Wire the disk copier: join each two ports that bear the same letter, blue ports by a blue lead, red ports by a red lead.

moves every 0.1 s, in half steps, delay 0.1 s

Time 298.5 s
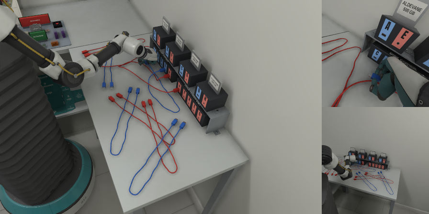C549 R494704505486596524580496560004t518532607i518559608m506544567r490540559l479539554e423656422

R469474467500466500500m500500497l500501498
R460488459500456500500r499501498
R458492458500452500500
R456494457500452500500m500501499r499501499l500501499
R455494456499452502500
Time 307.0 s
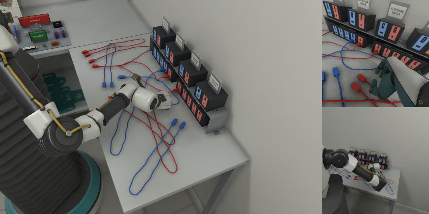C549 R509701429481591536585497553009t517530607i518564608m506543574r490540566l478539559e442641342

hold
R499498502
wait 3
R485512504500502500500
R473528505500504500500
R471538506
R481536506
R488526512
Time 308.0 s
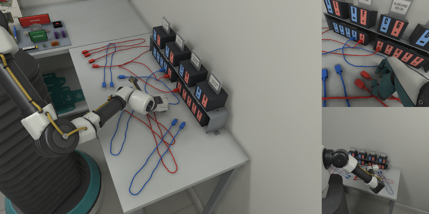C549 R506706429481591536586497551009t517530607i518564608m506543574r490540566l478539559e438645343

R491514518t500505500i500495500
R492506516
R495504511i501495500
R494504508500502500500i501494500
R496504509t501502500
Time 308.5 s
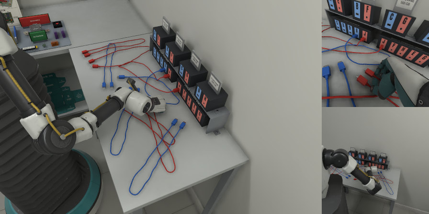C549 R504710432482591536586497551003t516533606i518559608m506543574r490540566l478539559e435649347

R496504509t501502500i500495499
Rt501502501i500495499
Rt501503501i501495499
Rt501499501i500499500
Rt501504498i501495497m500500498r500500499l500500499
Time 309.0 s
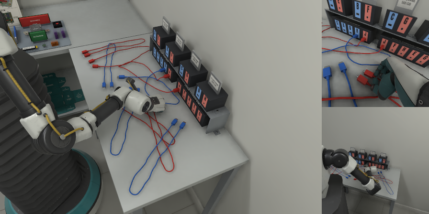C549 R503710433482591536586497551000t517536606i519553608m506543574r490540566l478539559e434650348

Rt502508497i502492495m500500497r500500497l501500497
Rt502510496i502490494m500500497
Rt502510496m500500497r500500497l501501497
Rm500500497r500500497l501501498
R499496502i501491494m500500497l501501498
